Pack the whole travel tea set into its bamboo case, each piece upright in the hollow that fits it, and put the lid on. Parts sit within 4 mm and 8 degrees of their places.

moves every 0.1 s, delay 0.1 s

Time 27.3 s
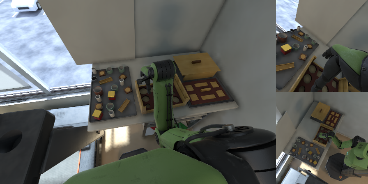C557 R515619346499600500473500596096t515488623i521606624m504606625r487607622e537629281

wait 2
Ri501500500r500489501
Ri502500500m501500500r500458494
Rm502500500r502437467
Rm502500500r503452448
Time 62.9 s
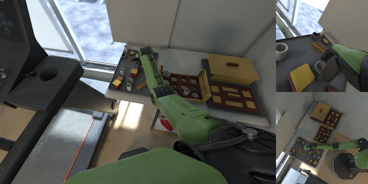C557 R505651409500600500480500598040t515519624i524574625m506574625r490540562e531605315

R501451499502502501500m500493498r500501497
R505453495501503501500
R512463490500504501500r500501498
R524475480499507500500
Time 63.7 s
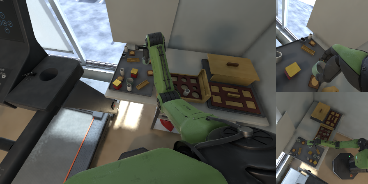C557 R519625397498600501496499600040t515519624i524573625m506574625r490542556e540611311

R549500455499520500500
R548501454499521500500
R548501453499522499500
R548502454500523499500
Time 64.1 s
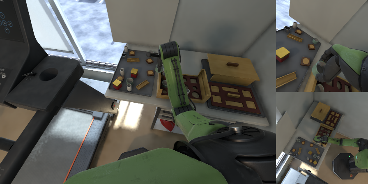C557 R540625379498600500524500597040t515519624i524573626m506574625r490542556e557619299

R547504455501523498500
R541510461500519497500
R534518469499514497500
R522529481498509498500
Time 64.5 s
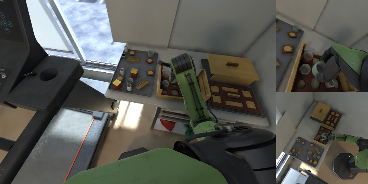C557 R558627361501600502552498585040t515519624i524573626m506574625r490542556e576621286

R512537490498504500500
R505537497499500502500
R502532499
R500519500500499501500
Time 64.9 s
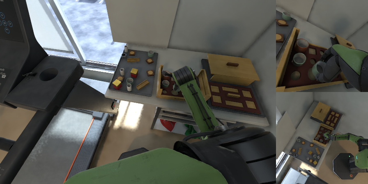C557 R565641356501600500559500581040t515519624i524573626m506574625r490542556e583622276

hold
hold
hold
hold
R499504499500497500500
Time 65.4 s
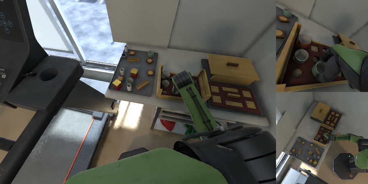C557 R565646356500600500558500582040t515519624i524573626m506574625r490542556e583623273

R498508499501495499500
R500509500
R501506501
R500507500500499500500
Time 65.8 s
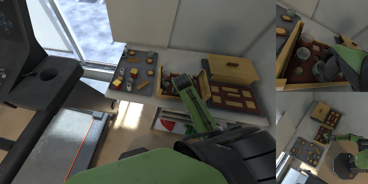C557 R565648356501600500554499584040t515519624i524573626m506574625r490542556e584623271

R499507500500498500500
R499505499
hold
hold
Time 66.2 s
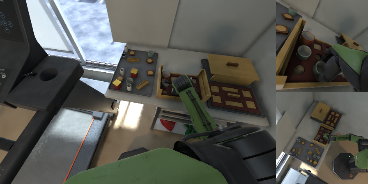C557 R565651355501600500552500585040t515519624i524573625m506574625r490542556e584623270

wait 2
Rt501511498i500495499m500494498r500501500
R500500500500499500500t500504500i500498500m500498500r500501500
R500499500t500499500i500501500m500501500r500499500
R500497500500500500500t500498500i500502500m500502500r500499500
R500487500500502499500t500497500i500503500m500503500
R499475501500503499500t500496500i500504500m500504500
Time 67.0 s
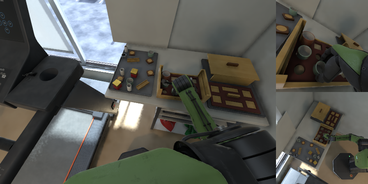C557 R565650355501600500552499585044t515517624i524575626m506576626r490542556e584623270

R497463501500501497500t500497500i500504500m500504500r500499504
R494458503500498497500t500499500r500499505
R483464508500493499500r500500506
R469475514500488501500t500505500i500495500m500495500r500499507
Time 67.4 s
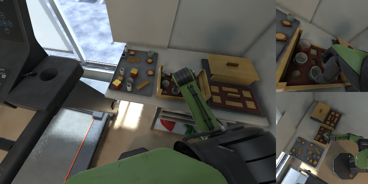C557 R564637356504600501553497585051t515513624i524579626m506580626r490541559e583622277

R454487521498479502500t500506500
R443496528497472501500i500495500m500494500
R438501531498468500500t500502500m500498500
R438503532499468498500t501507499i499496499m500496499r500500499
